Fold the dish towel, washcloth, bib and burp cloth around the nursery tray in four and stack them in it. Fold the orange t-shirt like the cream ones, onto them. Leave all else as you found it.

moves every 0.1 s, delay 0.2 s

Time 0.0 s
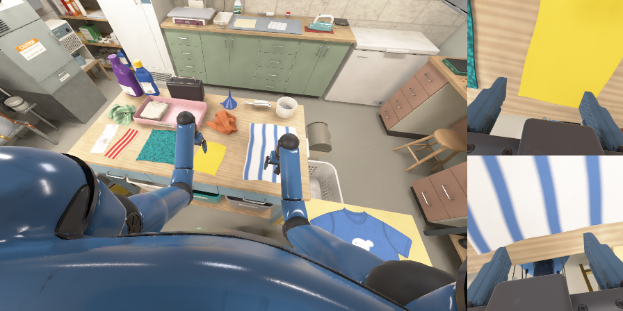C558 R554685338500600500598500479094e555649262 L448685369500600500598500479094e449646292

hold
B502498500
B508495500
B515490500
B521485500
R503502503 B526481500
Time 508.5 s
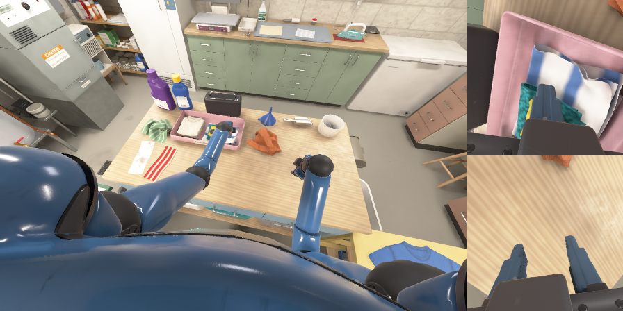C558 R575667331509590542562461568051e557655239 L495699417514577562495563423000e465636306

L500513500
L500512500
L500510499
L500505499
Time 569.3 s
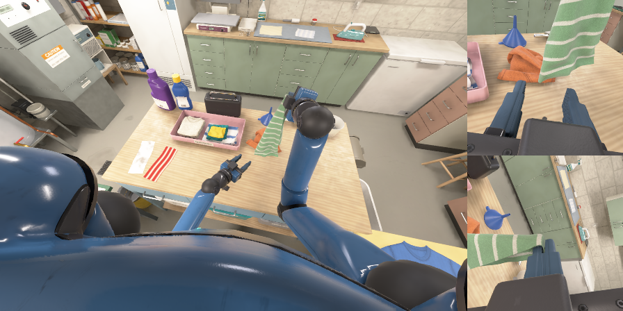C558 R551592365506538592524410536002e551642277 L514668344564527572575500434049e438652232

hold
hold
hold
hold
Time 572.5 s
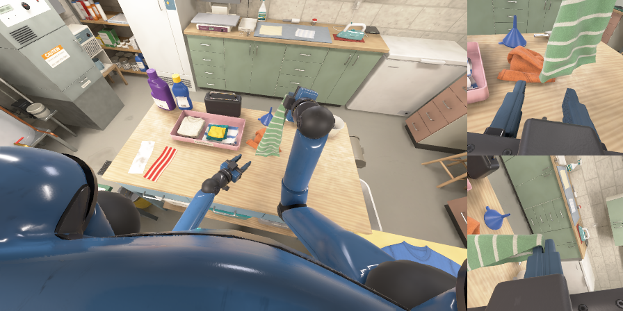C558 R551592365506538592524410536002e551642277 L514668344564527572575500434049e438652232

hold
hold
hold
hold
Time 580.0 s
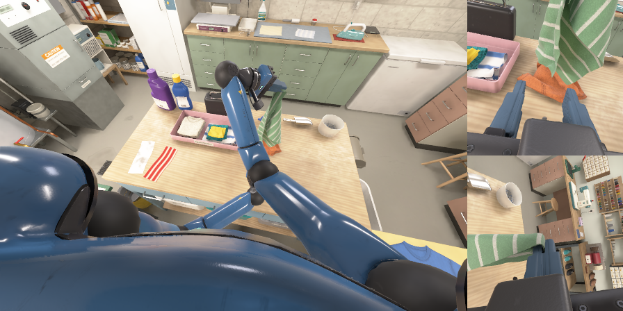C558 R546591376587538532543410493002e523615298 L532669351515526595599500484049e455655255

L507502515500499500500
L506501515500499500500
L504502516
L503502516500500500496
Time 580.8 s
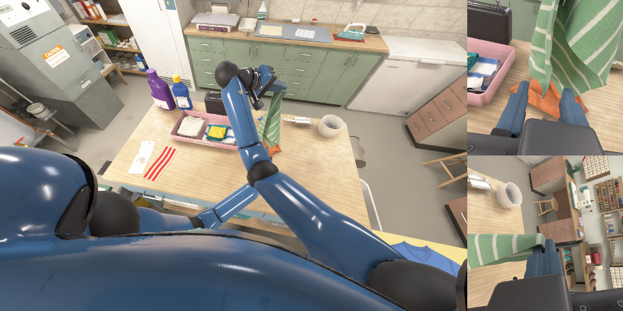C558 R546591376586538532543410493002e523615298 L537672366513526596599501486041e464653263

L501501505
hold
hold
hold
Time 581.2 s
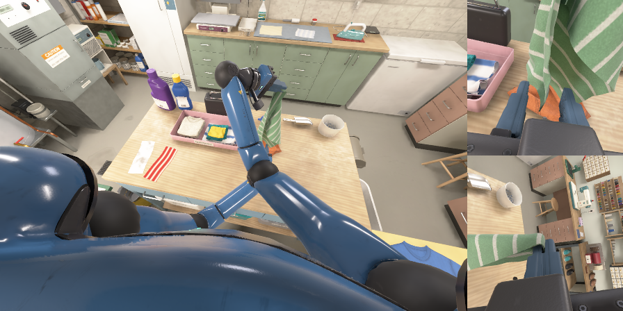C558 R546591376587538532543410493002e523615298 L537672368513526596599501486041e466653264

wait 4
L499501505
L499501509500500500489
L500500506
L500500502
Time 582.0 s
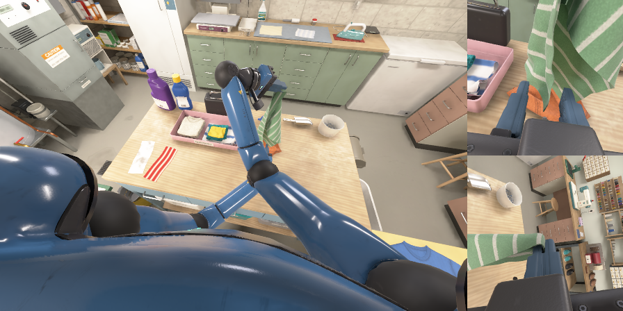C558 R546591376587538532543410493002e523615298 L537673370514526596599501486041e466653265

hold
L499500499500500500488
hold
hold
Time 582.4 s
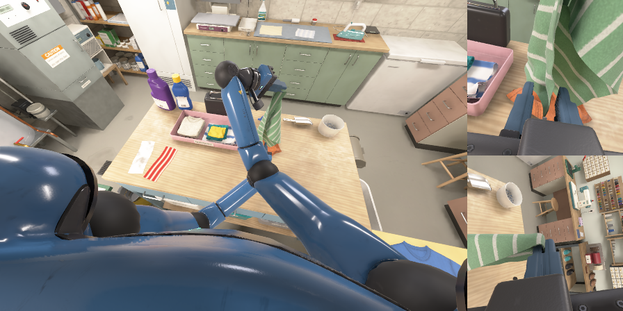C558 R546591376587538532543410493002e523615298 L537673371514526595599500486023e466653265

L500500500500500500482
hold
hold
L500499500
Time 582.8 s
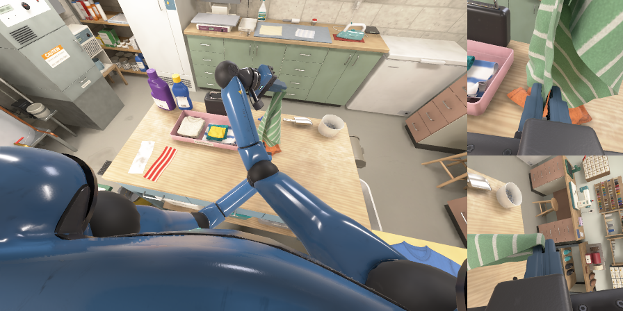C558 R546591376587538532543410493002e523615298 L537673371514526595599500486006e466653265

hold
hold
hold
hold
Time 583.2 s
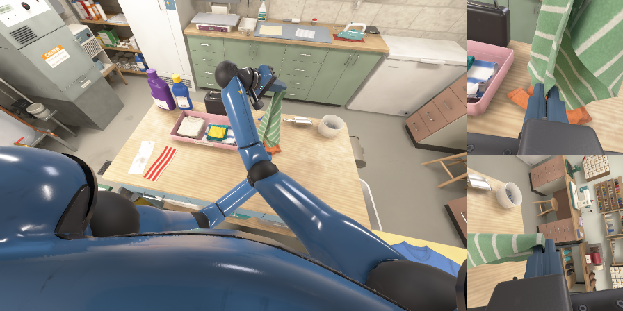C558 R546591376587538532543410493002e523615298 L537673371513526595599501486006e466653265

hold
hold
hold
hold
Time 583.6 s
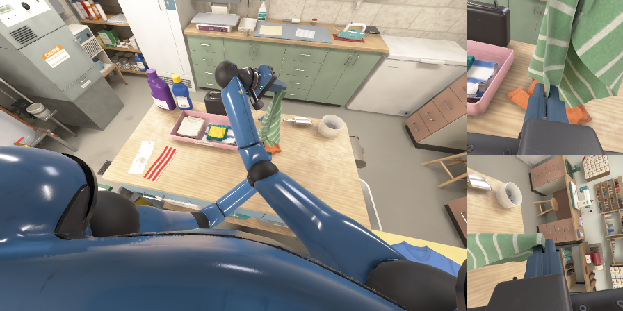C558 R546591376586538532543410493002e523615298 L537673371514526595599500486006e466653265

hold
hold
hold
hold
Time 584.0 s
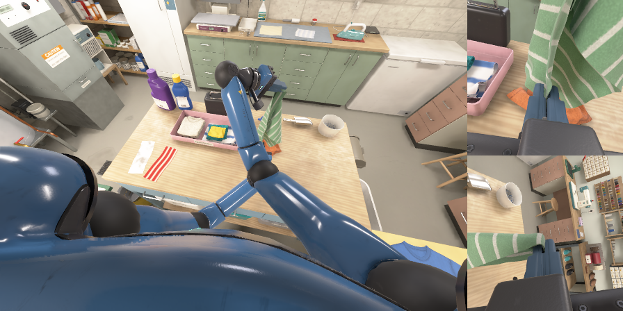C558 R546591376587538532543410493002e523615298 L537673371513526596599501486006e466653265

hold
hold
hold
hold
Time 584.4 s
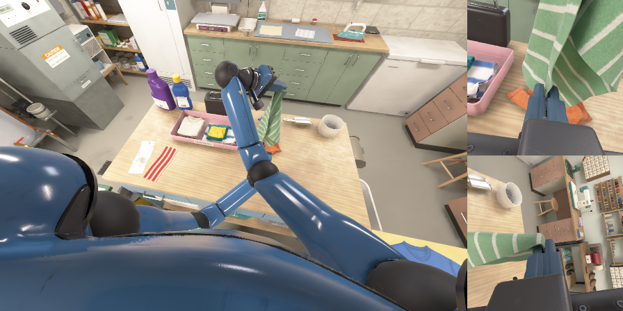C558 R546591376587538532543410493002e523615298 L537673371514526595599500486006e466653265

hold
hold
hold
hold
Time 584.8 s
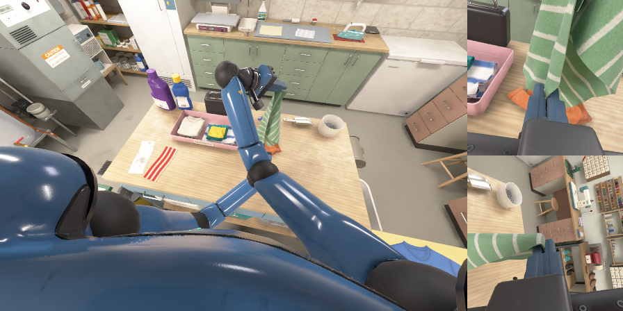C558 R546591376587538532543410493002e523615298 L537673371514526595599500486006e466653265

hold
hold
hold
hold
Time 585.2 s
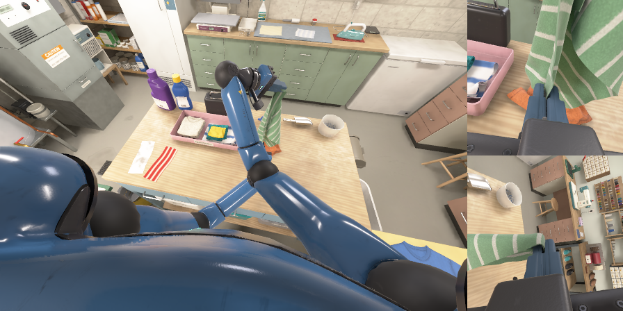C558 R546591376587538532543410493002e523615298 L537673371513527595599500486006e466653265

hold
hold
hold
hold
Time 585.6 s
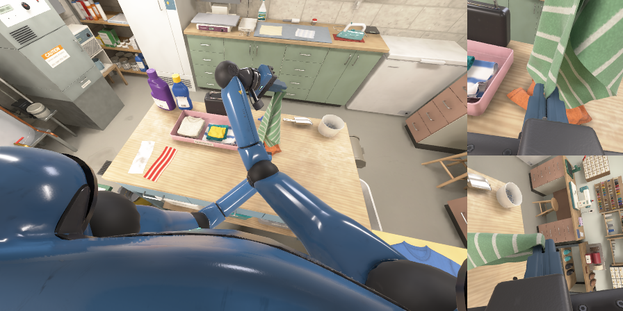C558 R546591376587538532543410493002e523615298 L537673371514526595599500486006e466653265

hold
hold
hold
hold
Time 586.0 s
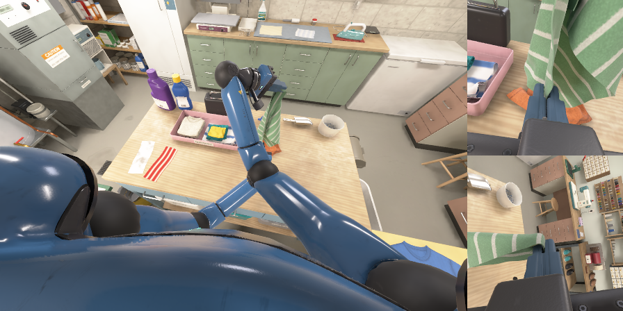C558 R546591376587538532543410493002e523615298 L537673371514526595599500486006e466653265

hold
hold
hold
hold
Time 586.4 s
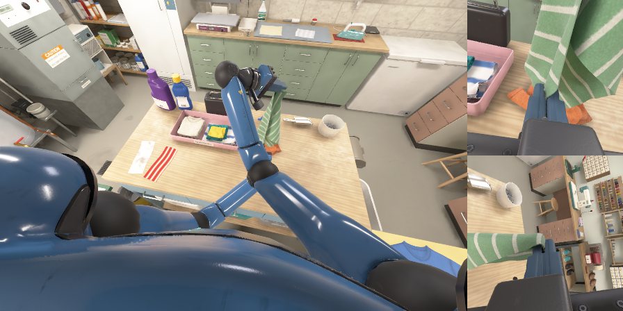C558 R546591376587538532543410493002e523615298 L537673371514526595599500486005e466653265

hold
hold
hold
hold
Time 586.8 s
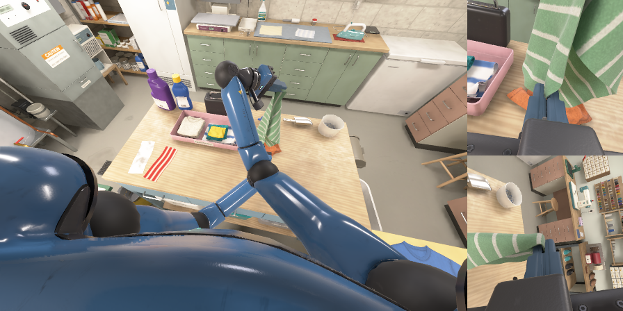C558 R546591376587538532543410493002e523615298 L537673371514526595599500486005e466653265

hold
hold
hold
hold
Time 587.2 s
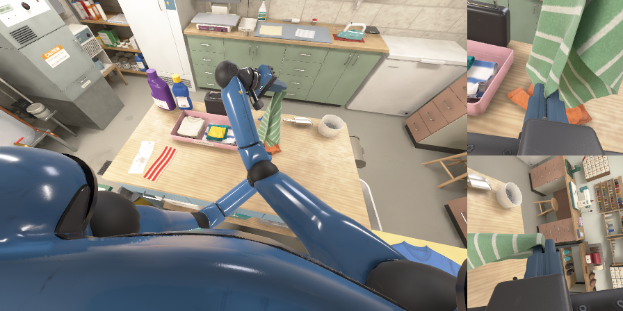C558 R546591376587538532543410493002e523615298 L537673371514526595599501486006e466653265

hold
hold
hold
hold
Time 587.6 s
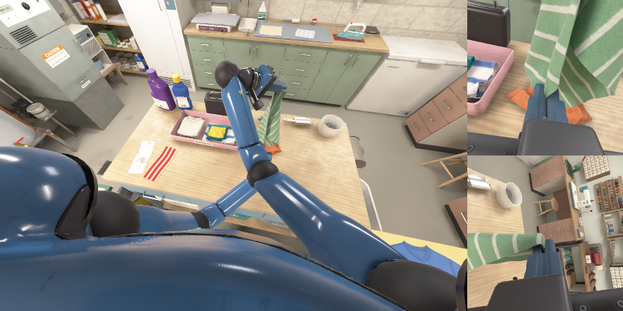C558 R546591376587538532543410493002e523615298 L537673371514526595599500486005e466653265

hold
hold
hold
hold
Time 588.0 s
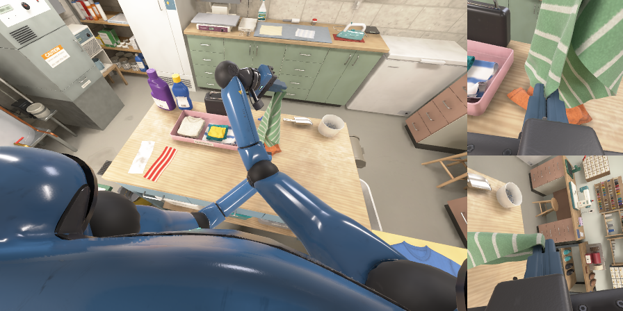C558 R546591376587538532543410493002e523615298 L537673371514526595599500486005e466653265

hold
hold
hold
hold
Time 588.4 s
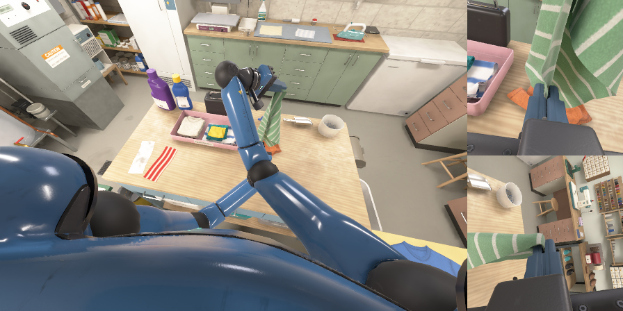C558 R546591376587538532543410493002e523615298 L537672371514526595599500486005e466653265

hold
hold
hold
hold
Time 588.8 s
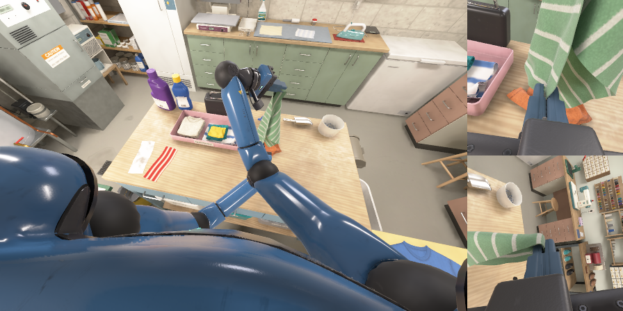C558 R546591376587538532543410493002e523615298 L537673371514526595599500486005e466653265

hold
hold
hold
hold
